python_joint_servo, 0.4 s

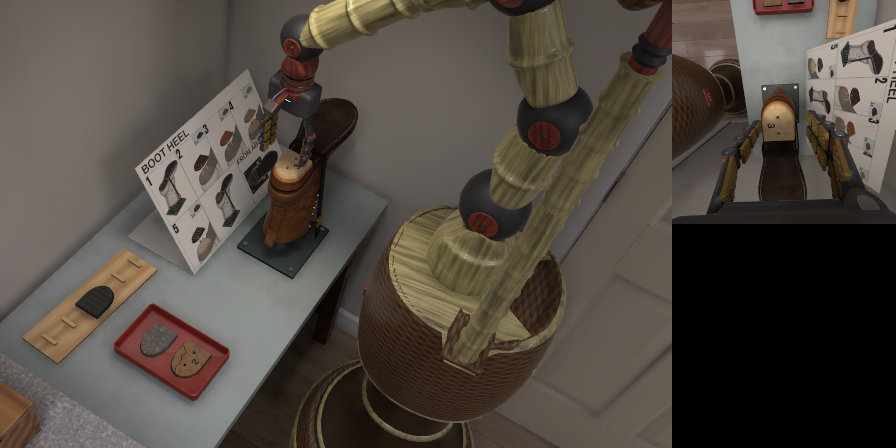R joints 7 -5 29 111 0 44 89, 459 -47 344, 1 0 -100, 99 -11 1, 73. Torso joints 247. Camera 101 928 1372, 14 -63 -76, -90 -39 16
arm.servo_j([0.113, -0.092, 0.513, 1.945, 0.006, 0.767, 1.559])
arm.gripper.move(0.073)
torso.move(0.247)

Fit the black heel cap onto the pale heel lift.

arm.servo_j([-0.069, 0.064, 0.507, 1.793, 0.007, 0.772, 1.740])
